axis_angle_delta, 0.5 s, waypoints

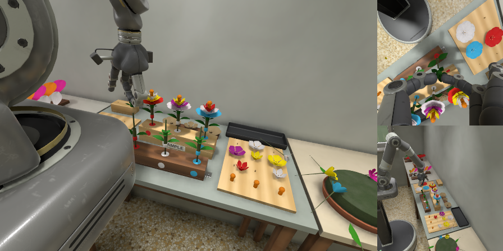R 455 96 223, 4 6 -100, 61 79 8, 7, tips 0 -18 158, 30 115 165, 0 12 160, -30 113 166. Base. Camera -23 -204 451, 85 20 -49, 27 -96 8

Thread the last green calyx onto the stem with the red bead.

position: 0.0 0.1 -1.3; rotation: 0.96 -0.25 -0.15 0.3; gripper: 0.0; thumb: 0.0 0.2 -0.1; index: 0.0 0.0 0.0; middle: 0.0 -0.3 -0.1; ring: 0.0 0.0 0.0
base: 0.0 0.0 0.0
